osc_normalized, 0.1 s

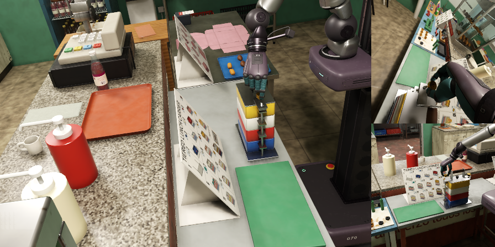R 440 281 279, 0 0 -100, 27 96 0, 10, tips 16 29 124, 15 65 125, 7 45 63, -10 43 56, -22 42 51. Base. Camera 688 1254 872, 1 -83 -56, -99 7 -13

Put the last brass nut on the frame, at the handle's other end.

[-0.007, -0.002, -0.013, 0.000, 0.000, 0.000, 1.00, 0.000, 0.000, 0.000, 0.000, 0.000, 0.000, 0.000, 0.000, 0.000, 0.000, 0.000, 0.000, 0.000, 0.000, 0.000, 0.000, 0.000, 0.000]
